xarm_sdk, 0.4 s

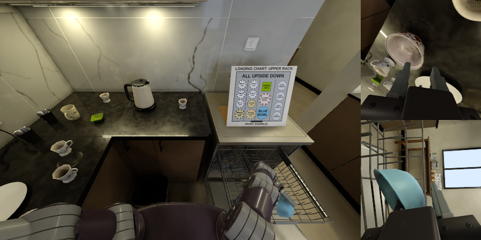R 193 -619 652, -87 -48 -7, -1 -13 99, 38. L 12 587 947, 52 -2 -86, -54 77 -34, 41. Base. Head 0 43. Camera 23 0 1469, 73 0 -68, 0 -100 0
right.set_servo_cartesian([192.8, -618.9, 652.0, 94.2, 6.5, -60.5])
right.set_gripper_position(344)
left.set_servo_cartesian([11.8, 586.7, 947.3, -158.3, 22.8, -136.2])
left.set_gripper_position(372)
base.move(0.0, 0.0, 0.0)
head.move(0.0, 43.0)

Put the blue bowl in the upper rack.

right.set_servo_cartesian([207.2, -611.1, 651.7, 104.7, 6.6, -60.8])
right.set_gripper_position(519)
base.move(-0.1, 0.2, 0.0)
